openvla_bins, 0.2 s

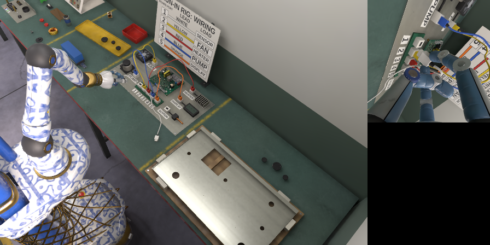R -311 -220 1587, 62 -10 78, 43 -78 -45, 23, tips 0 29 103, 15 1 147, -15 0 147. Base. Camera 2118, 0 -56 -83

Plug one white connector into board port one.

158 128 145 128 128 128 15 128 128 128 128 128 128 128 128 128 128 128 128
